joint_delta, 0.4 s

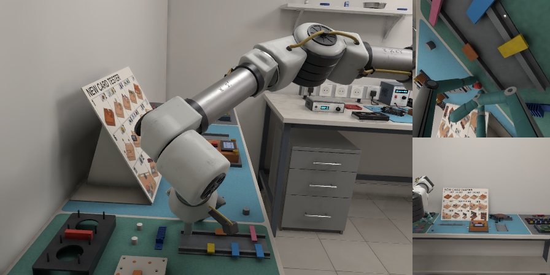R joints 102 -16 -125 48 -90 101 -155, 613 14 7, 14 -68 -71, 86 44 -25, 38, tips 0 -17 200, -36 -21 140, -15 9 200. Torso joints 296. Base. Camera 486 633 398, 16 -94 -31, -98 -19 6

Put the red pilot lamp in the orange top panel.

R500500500499500500499492t500506500i500500501m505497501 B500500500
